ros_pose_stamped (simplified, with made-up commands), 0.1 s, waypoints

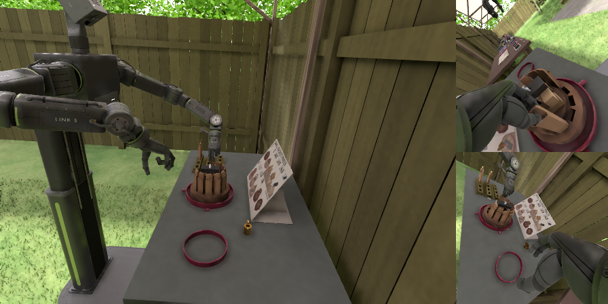R 433 -331 370, 0 1 -100, 76 65 1, 50, tips 13 8 105, 20 70 105, 5 71 105, -8 33 55, -17 32 50. L 560 178 180, 1 -2 -100, 2 100 -2, 4, tips 13 -30 105, 20 -47 106, 5 -47 106, -8 -35 49, -18 -34 45. Base. Camera 652 -977 715, -1 92 -39, 100 3 5
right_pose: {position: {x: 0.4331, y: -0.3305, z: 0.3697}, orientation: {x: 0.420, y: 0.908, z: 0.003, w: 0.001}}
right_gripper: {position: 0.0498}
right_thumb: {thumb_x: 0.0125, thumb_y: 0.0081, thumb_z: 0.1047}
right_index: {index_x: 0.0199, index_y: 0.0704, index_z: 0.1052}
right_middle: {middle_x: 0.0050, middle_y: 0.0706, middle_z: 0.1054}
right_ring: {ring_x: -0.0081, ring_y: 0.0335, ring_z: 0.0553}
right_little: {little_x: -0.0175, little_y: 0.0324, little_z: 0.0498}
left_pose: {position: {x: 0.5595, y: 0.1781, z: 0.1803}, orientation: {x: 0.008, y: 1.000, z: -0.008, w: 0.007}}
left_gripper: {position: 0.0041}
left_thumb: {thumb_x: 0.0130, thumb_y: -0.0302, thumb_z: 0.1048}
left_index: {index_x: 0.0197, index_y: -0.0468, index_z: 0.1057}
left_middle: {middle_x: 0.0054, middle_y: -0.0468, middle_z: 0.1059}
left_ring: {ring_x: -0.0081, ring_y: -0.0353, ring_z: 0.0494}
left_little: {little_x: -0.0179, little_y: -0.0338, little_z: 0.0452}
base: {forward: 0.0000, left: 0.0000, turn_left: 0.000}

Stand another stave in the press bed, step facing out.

right_pose: {position: {x: 0.4330, y: -0.3303, z: 0.3695}, orientation: {x: 0.414, y: 0.910, z: 0.003, w: 0.002}}
right_gripper: {position: 0.0505}
right_thumb: {thumb_x: 0.0125, thumb_y: 0.0083, thumb_z: 0.1047}
right_index: {index_x: 0.0199, index_y: 0.0706, index_z: 0.1052}
right_middle: {middle_x: 0.0059, middle_y: 0.0708, middle_z: 0.1054}
right_ring: {ring_x: -0.0081, ring_y: 0.0335, ring_z: 0.0555}
right_little: {little_x: -0.0181, little_y: 0.0324, little_z: 0.0492}
left_pose: {position: {x: 0.5598, y: 0.1778, z: 0.1794}, orientation: {x: 0.007, y: 1.000, z: -0.003, w: 0.004}}
left_gripper: {position: 0.0000}
left_thumb: {thumb_x: 0.0136, thumb_y: -0.0392, thumb_z: 0.1026}
left_index: {index_x: 0.0197, index_y: -0.0428, index_z: 0.1046}
left_middle: {middle_x: 0.0051, middle_y: -0.0428, middle_z: 0.1042}
left_ring: {ring_x: -0.0082, ring_y: -0.0346, ring_z: 0.0501}
left_little: {little_x: -0.0177, little_y: -0.0338, little_z: 0.0452}
